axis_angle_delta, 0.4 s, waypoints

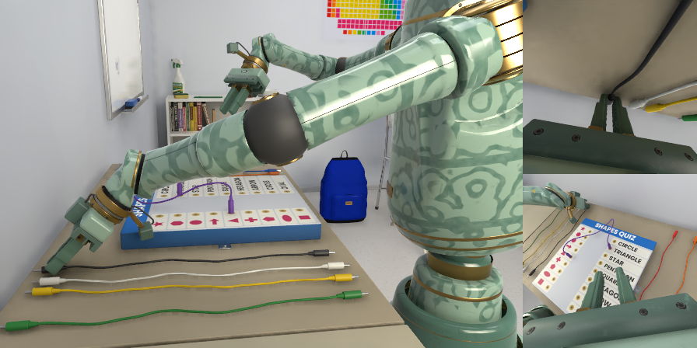R 530 -218 226, 40 58 -71, 82 -57 -1, 22. L 745 253 16, 66 27 -71, -37 93 1, 10. Base. Camera 328 891 359, 10 -96 -26, -99 -11 1

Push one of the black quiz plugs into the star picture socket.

right position: 0.1 0.0 0.0
left position: -1.4 -0.4 4.6; rotation: -0.26 0.60 0.75 11.0; gripper: 0.0
base: 0.0 0.0 0.1
